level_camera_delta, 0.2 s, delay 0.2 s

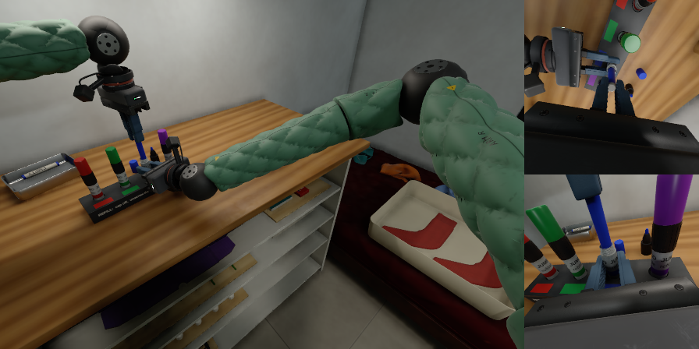R -316 382 548, -84 17 52, 53 0 85, 20. L -313 284 547, 0 100 1, -85 0 53, 12. Base. Camera 438, 0 59 80, 100 0 0

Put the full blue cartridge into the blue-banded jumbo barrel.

R500499500500500500480 L499558500499500500495 B500500500
